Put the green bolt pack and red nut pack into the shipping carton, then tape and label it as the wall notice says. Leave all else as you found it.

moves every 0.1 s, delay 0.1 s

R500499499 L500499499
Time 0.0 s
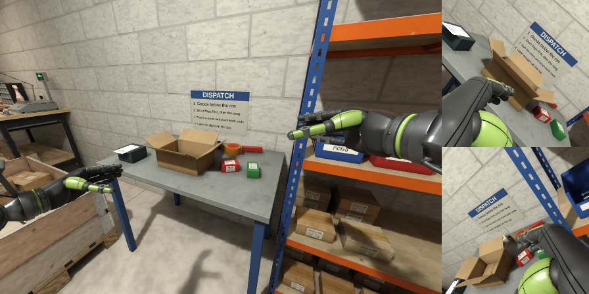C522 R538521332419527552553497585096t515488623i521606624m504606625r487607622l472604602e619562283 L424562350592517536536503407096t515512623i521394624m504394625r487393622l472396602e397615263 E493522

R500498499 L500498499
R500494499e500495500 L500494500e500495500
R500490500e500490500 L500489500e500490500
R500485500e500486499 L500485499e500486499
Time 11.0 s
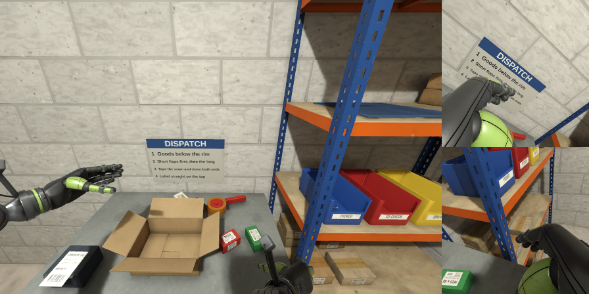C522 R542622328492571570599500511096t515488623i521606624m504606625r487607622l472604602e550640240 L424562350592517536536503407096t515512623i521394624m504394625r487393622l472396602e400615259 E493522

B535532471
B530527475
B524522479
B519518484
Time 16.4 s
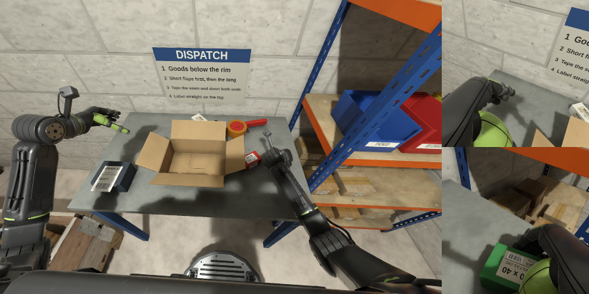C550 R562656368489588545597500525072t515504625i521590626m504592626r488593622l473590609e570622268 L410595363556571543560500420096t515512623i521394624m504394625r487393622l472396602e390607260 E503550

Rm500489500
Ri500489500m500488500r500488500
Rt500508500i500488500m500488500r500488500
Rt500502499i500498499m500499499r500495500
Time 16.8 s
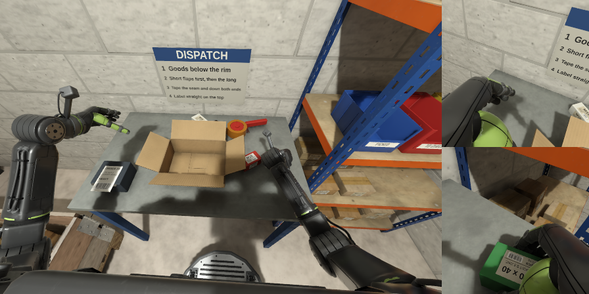C550 R562656368489589545597500525053t515511625i521579626m504579626r488580622l473589609e570622268 L410596363556571543560500420096t515512623i521394624m504394625r487393622l472396602e390607260 E503550

Rt500513498i500494499m500499499l500501500
Rt501526495i500491498m500498498r500498499
Rt501528495i500488498m500495498r500496499
Rt502530494i499484497m500490498 L501499498
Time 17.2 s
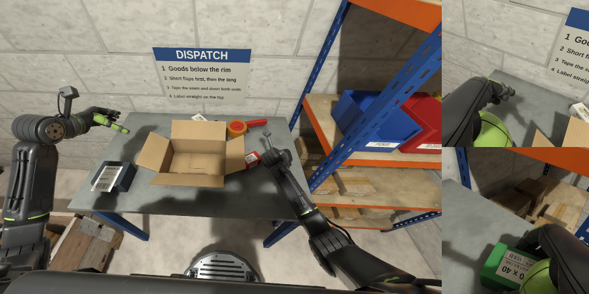C550 R562656368489589545597500525050t515513624i521578625m504578625r488577622l473589609e570622268 L410596363556571543560500420096t515512623i521394624m504394625r487393622l472396602e390607260 E503550

Ri499483497
hold
hold
hold
R497483499501495501500
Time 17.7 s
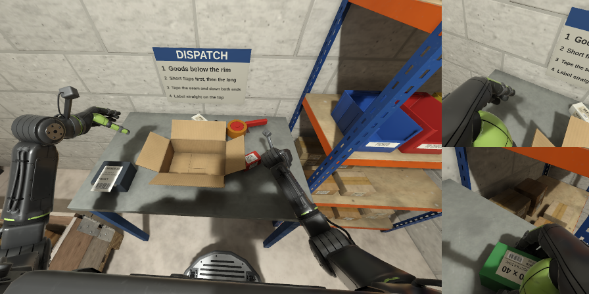C550 R562656368489588545597500525049t516513624i520577625m504577625r487576621l473589609e570622268 L410596363556571543560500420096t515512623i521394624m504394625r487393622l472396602e390607260 E503550

R492466500501490502500
R487450501502486503500
R483442499503483504500e515491508
R479439499503480504500e516489511
